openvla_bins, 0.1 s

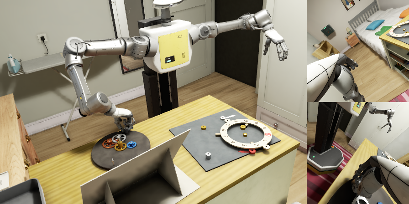R -140 137 1305, 12 87 47, 86 -32 39, 11, tips 16 35 134, 27 62 135, 6 62 134, -11 46 60. L 693 -269 1482, 11 87 48, -49 -37 79, 104, tips 9 10 133, 25 -112 135, 7 -113 135, -11 -113 131. Base. Camera 762, -11 -87 -48

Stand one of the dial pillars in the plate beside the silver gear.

128 128 128 128 128 128 0 129 125 130 128 130 129 128 129 129 128 128 128 128 128 128 128 128 128 255 128 128 128 128 128 128 128 128 128 128 128 128 128 128 128
